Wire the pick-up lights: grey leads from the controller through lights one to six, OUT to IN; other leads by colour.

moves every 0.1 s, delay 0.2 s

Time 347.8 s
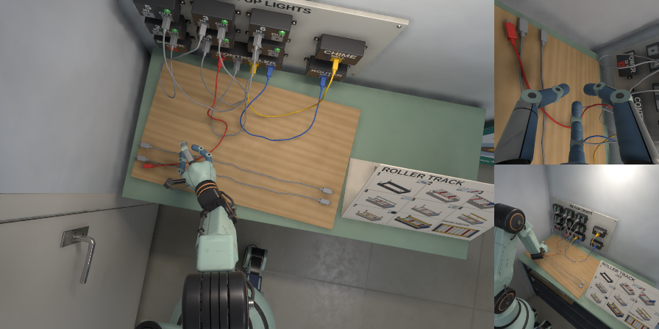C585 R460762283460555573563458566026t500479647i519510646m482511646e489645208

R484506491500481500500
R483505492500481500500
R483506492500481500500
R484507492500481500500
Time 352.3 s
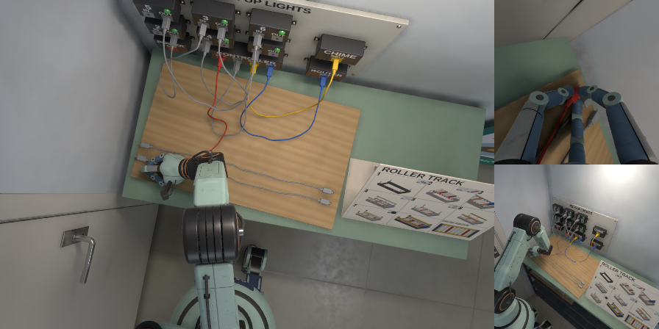C585 R428782269416555501473458587010t500487647i509505646m487509648e486668233

R500500502500496500500t500509496i495497497m511491494
R500501503500496500500t500506497i498499499m508493495
R500501502500496500500i499499499m507493496
Rt500506497m506493496
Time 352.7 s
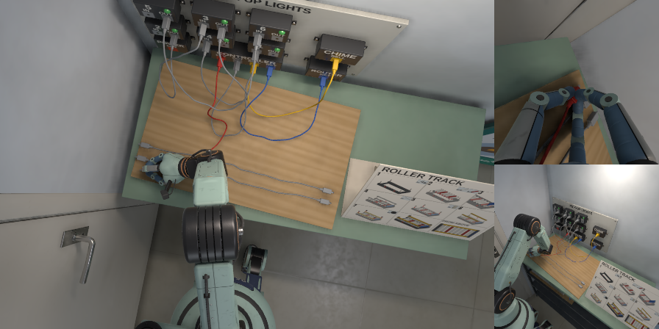C585 R428782269416555498471458586004t500488647i504503644m489509647e485669233

Rt500505498i499500500m505494497
hold
R500499501
R500496501t500505498
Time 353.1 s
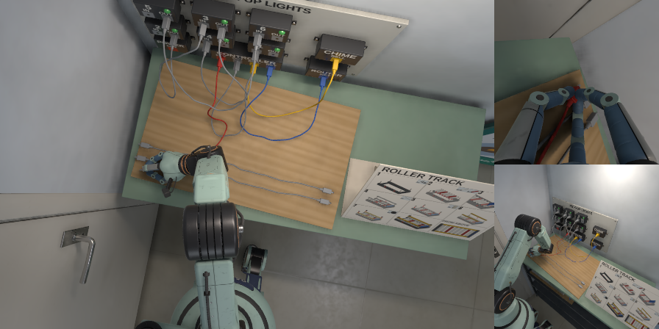C585 R428782269416555495468458585005t500488647i505503644m488509647e485670234

R501492500i500500501
R503488500
R504487500m504495497
R503491500t500504498i501501500m504495498
